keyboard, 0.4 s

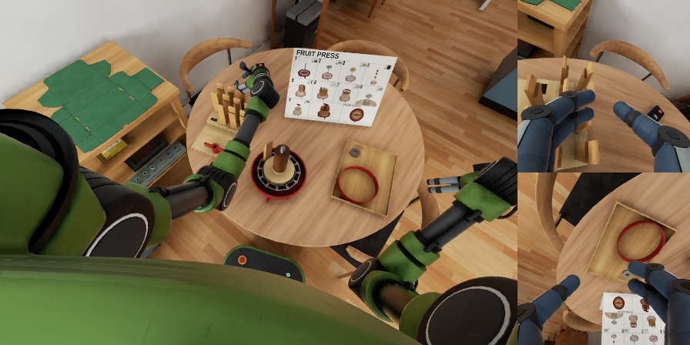R 552 619 250, -3 95 32, -100 0 -9, 55, tips 0 -36 145, 12 36 147, -12 35 147. L -68 659 721, -55 59 58, 51 -31 80, 21, tips 0 20 145, 12 -18 147, -12 -18 147. Base. Camera 1619, 0 91 43, 100 0 0

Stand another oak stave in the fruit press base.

L> a2 f26 w6 k13 q5 j2 x1
